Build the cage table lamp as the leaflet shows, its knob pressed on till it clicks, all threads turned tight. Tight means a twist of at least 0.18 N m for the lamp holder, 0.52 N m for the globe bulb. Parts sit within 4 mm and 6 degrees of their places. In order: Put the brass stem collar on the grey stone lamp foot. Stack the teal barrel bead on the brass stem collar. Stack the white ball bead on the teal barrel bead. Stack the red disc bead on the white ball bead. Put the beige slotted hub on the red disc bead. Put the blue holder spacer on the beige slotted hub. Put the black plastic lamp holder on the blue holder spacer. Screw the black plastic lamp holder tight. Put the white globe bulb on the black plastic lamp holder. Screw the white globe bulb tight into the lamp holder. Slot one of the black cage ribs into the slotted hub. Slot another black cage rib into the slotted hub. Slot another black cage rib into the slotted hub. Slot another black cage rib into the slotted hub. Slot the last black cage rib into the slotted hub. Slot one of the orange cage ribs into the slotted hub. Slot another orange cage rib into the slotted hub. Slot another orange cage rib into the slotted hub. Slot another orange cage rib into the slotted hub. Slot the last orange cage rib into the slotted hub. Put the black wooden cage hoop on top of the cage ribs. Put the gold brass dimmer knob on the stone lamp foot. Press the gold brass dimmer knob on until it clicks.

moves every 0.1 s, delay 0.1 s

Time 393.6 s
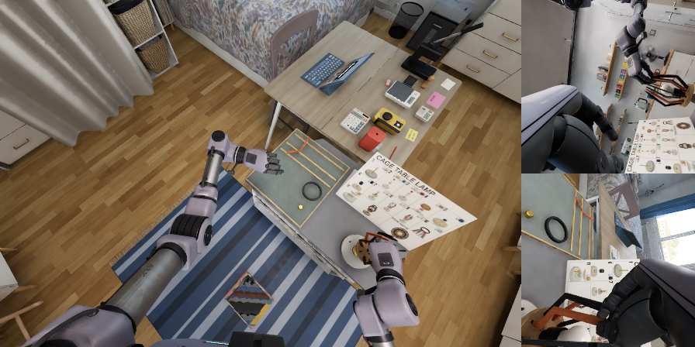C568 R602682249554584508488498599000t515540624i521554625m505554625r488543555l472540551e579625143 L518674324584553511452565559008t515470625i522437626m505457574r489460566l473462559e455638262 E505569

hold
R500501501
R500501502
R500502502
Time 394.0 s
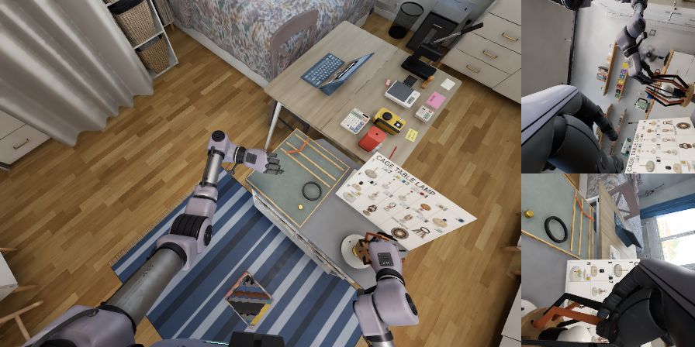C568 R602682250554584508488498599000t515540624i521554625m505554625r488543555l472540551e579625143 L518674324584553511452565559008t515470625i522437626m505457574r489460566l473462559e455638262 E505569

R500504501
R500504500
R499503500
R500504500
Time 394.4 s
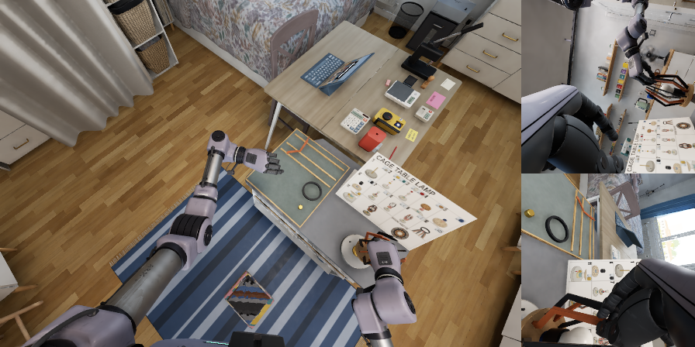C568 R602684250554584508488498599000t515540624i521554625m505554625r488543555l472540551e578626144 L518674324584553511452565559008t515470625i522437626m505457574r489460566l473462559e455638262 E505569

R500506500
R500506500
R500505500
R500504500
